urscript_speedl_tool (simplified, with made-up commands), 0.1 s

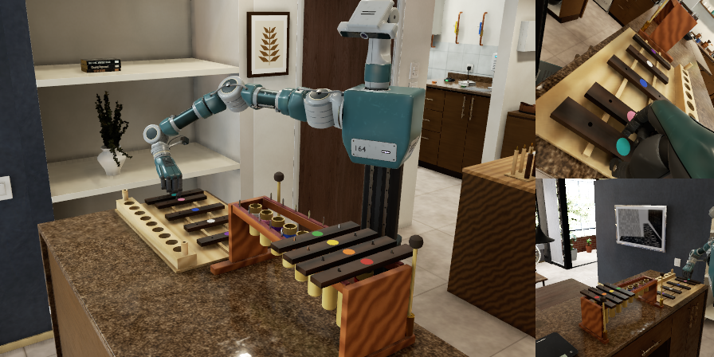R -322 635 1700, 0 100 0, 55 0 -84, 17, tips 15 25 124, 15 70 125, 6 43 74, -10 40 66, -21 39 59. Base. Camera 663, 0 32 95, 100 -1 0

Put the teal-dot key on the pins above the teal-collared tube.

speedl(in_tool([0.000, 0.000, 0.000, 0.00, 0.00, 0.00]), a=5)
rq_move(254)
set_thumb([0.005, 0.065, -0.014])
set_index([0.010, -0.067, -0.022])
set_middle([0.001, -0.002, -0.023])
set_ring([0.000, 0.000, -0.020])
set_little([0.000, -0.008, -0.013])
set_base([0.000, 0.000, 0.00])
